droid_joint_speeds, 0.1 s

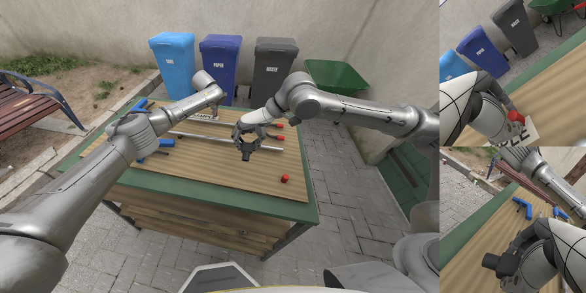R joints 57 70 -49 133 92 -60 4, 502 -149 972, -9 3 -100, 32 95 -1, 34, tips 14 23 134, 26 73 136, 7 74 135, -11 47 61. L joints 77 10 -62 48 50 -58 38, 842 -69 889, 0 0 -100, -94 33 0, 6, tips 16 -36 134, 17 -67 135, 7 -49 68, -11 -46 60. Torso joints 675. Base. Camera 135 -12 1373, 68 -8 -73, -12 -99 0

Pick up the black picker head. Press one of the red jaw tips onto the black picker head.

[0.10, -0.31, -0.30, 0.15, -1.59, -0.32, 0.69, 0.81, 0.000, 0.000, 0.000, 0.000, 0.000, 0.000, 0.000, 0.000, 0.000, 0.000, 0.000, 0.000, 0.00, 0.00, 0.00, 0.01, 0.00, 0.00, 0.01, 1.00, 0.000, 0.000, 0.000, 0.000, 0.000, 0.000, 0.000, 0.000, 0.000, 0.000, 0.000, 0.000, 0.001, 0.000, 0.000, 0.00]
